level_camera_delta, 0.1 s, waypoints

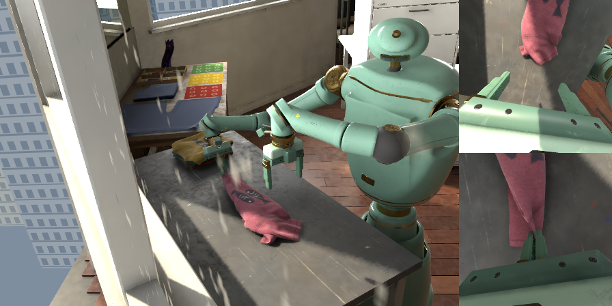R -92 838 1420, 20 90 -40, -88 -2 -48, 3. L 113 642 1024, 1 100 0, 88 0 47, 99. Base. Camera 1676, -4 47 88, 100 8 0

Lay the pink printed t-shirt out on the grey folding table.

R500500500500500500502 L500500499500500500500 B500500500
